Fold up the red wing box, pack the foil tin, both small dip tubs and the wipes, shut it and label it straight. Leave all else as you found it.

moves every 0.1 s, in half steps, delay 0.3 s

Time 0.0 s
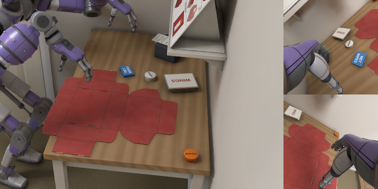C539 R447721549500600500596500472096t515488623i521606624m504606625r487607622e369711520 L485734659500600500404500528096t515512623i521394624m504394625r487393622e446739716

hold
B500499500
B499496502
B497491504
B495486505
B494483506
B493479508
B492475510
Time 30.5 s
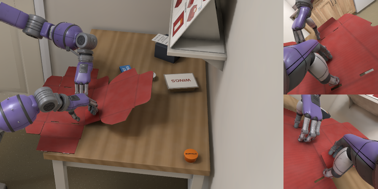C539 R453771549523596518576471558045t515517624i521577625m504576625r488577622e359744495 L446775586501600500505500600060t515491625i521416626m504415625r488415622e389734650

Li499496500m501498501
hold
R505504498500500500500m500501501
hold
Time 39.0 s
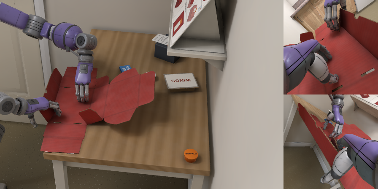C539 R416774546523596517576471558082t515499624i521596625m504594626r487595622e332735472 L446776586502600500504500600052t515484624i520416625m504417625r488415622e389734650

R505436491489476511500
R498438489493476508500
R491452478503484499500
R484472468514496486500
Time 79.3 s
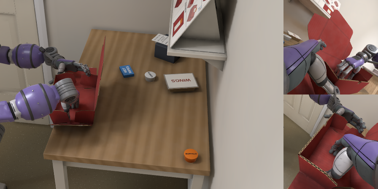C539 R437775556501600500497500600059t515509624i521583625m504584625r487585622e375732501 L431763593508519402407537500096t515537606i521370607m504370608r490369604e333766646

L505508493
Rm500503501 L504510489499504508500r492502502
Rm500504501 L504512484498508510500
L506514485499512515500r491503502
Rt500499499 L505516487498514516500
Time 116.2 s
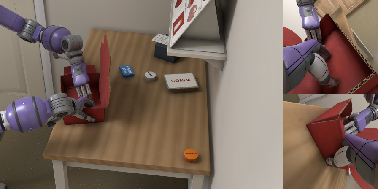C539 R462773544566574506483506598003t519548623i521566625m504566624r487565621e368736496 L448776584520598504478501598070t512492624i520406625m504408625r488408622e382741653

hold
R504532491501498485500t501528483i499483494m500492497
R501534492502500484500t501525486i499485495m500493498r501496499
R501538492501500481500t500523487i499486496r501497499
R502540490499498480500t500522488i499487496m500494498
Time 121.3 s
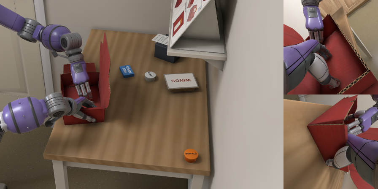C539 R462773545572570503488509599005t517544624i520563624m504564624r488562621e365739495 L447772585518598505473500596073t515496624i521409625m504409625r488408622e382741654

L502460501496466505500
L503466503496466505500
L502472507497466503500
L500478513497464503500
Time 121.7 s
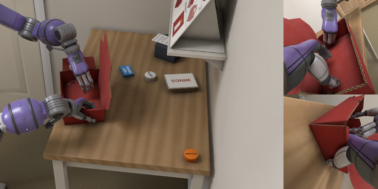C539 R462774544573568504487508599005t517544624i520564624m504563624r488561621e364739495 L446761585515599507451501587070t515496624i521411625m504410625r488410622e383740654

L497486518494466504500
L497492520494466504500
L495496524497464503500
L495498524497466503500
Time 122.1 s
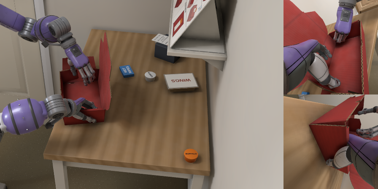C539 R462774544573568504486508599005t517544624i520564624m504563624r488561621e364739495 L445755587511599507430503571070t515496624i521411625m504410625r488410622e383740653

L497498525496466505500
L498500523496466505500
L499502521497466503500
L499504521497466503500
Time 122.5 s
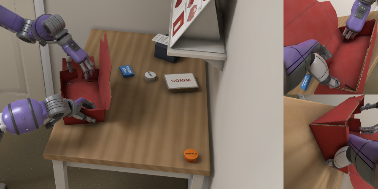C539 R462774544573568504486508599005t517544624i520564624m504563624r488561621e364739495 L443753593507600505413504550070t515496624i521411625m504410625r488410622e380742654

L499506519496466505500
L502508518496466505500
L503510516497466503500
L503510514499470504500e500504496
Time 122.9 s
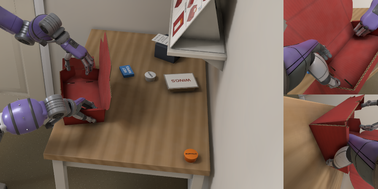C539 R462774544573569504487508599005t517544624i520564624m504563624r488561621e364739495 L442753597503600503403503525070t515496624i521411625m504410625r488410622e379744654

L503506508499484504500
hold
L504504500500500500500
hold
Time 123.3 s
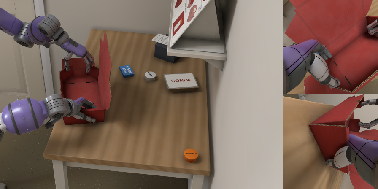C539 R462774544573569504487508599005t517544624i520564624m504563624r488561621e365739495 L441754601500600501400500502070t515496624i521411625m504410625r488410622e378746652

hold
R501532503498498499500
R503524503495500509500 L504502500
R505516504494502511500
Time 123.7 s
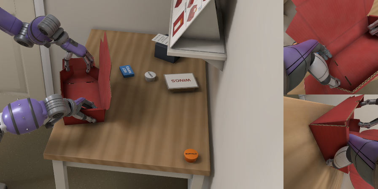C539 R462774544573569504487509599005t517544624i520564624m504563624r488561621e365739495 L441754601500600500400500501070t515496624i521411625m504410625r488410622e378746652

R505508504493502512500
R504502501495502513500
R504500501496502511500
R504500501497500507500
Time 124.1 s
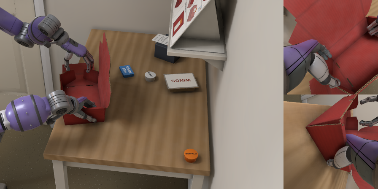C539 R462774545566575500487512599005t515544624i520564624m504564624r487563621e367737496 L442754601500600501400500501070t515496624i521411625m504410625r488410622e378746652

hold
R501502498
hold
Rt501515493i501491497m500496499
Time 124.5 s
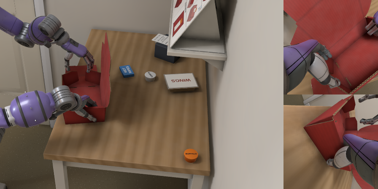C539 R463773545561579497487514598005t516545623i520565625m504565624r488563621e371735498 L442754601500600501400500501070t515496624i521411625m504410625r488410622e378746652

hold
L501502503t500502500i500497500m500498500r500498500
L510504519501496498500t500504500i500496500m500496500r500496500
L517506534499494497500m500497500
L512512526
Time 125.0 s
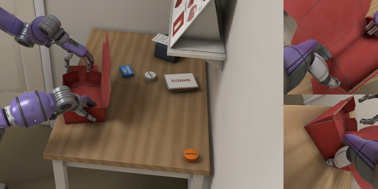C539 R463773545561579497487513598005t516546623i521566625m504565624r488563621e371735498 L442754601500600501400500501070t515496624i521411625m504410625r488410622e378746652

L503516508
L500516500
L500514500
L500514500
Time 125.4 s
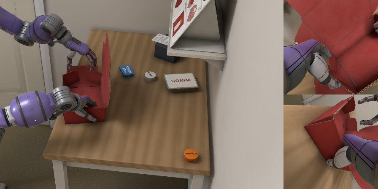C539 R463773545561579497487513598005t516545623i521565624m504565624r488563621e371735498 L444756606501600500400501499077t515499624i521407625m504407625r488406622e377746655

L500516500
L500518500
L500522500m500498501
L498520499501500503500
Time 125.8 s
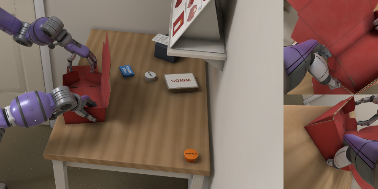C539 R463773545561579497487513598005t516545623i521565624m504565624r488563621e371735498 L444758606502600500400502499077t515500624i521407625m504407625r488406622e375747655

L498520499
Lm500495502
Lt503501501m500494502
Lm500493502
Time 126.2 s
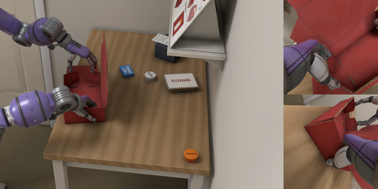C539 R462773545561579497487513598005t516545623i521565624m504565624r488563621e371735498 L444759606503600500400503498076t513499624i521407625m504410624r488406622e375747655

R500506500501500496500 Lm500492502
R500510500503500493500 Lm501492501
R501512498504500491500 Lt504502500m501493501
R501514498503500493500
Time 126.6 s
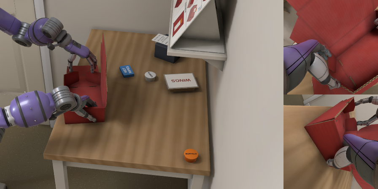C539 R462773545561579497487513598005t516545623i521565624m504565624r488563621e371735498 L444759606503600501400503498075t513499625i521407625m504410625r488406622e375747655

R501516498503500493500
R501520498503500493500 Lt502500500i500501500m500500501
R501522498503498493500t500515494i499492498r501496499 Lt502495500i500504500m500503500
R499524497502498490500t502517492i499493498m500498499r500498500 Lt502490501i500506501m500505500
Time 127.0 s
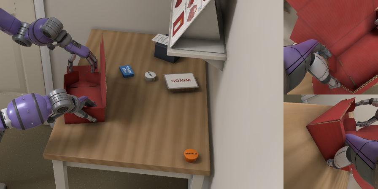C539 R462774545566575499488512599005t515545623i521565624m504564624r487563621e368737497 L444759606503600501400503498078t514499625i521407625m504404625r488406622e375747655

R499524497502498490500 Lt501493500i500504501
R499526497 Lt501498500i500500501
R499526497502496490500 Lt500502500i500498500m500502501
Lt500504500i500497500m500501501
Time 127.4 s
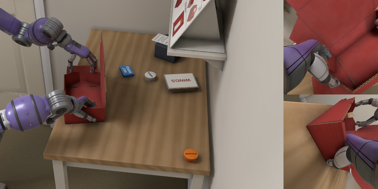C539 R462774545568573500490510599005t516544624i521564624m504564624r488563622e367738496 L444759606503600500400503499071t515494625i521411625m504406625r488406622e375747655

Lt500504500
Lt500504500
Lt500504500i500499500
Lt501504500
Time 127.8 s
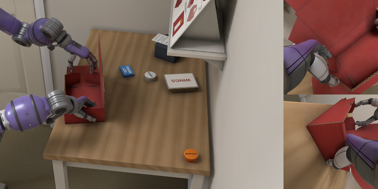C539 R462774545568573499490510599005t516545623i520564624m504565624r487563622e367738496 L444759606503600500400503499069t515493625i521410626m504407625r488406622e374747655

Lt501504500m500500501
Lt501504500i500499499
L500516494
L500516487t501504500
L503514480i500499500
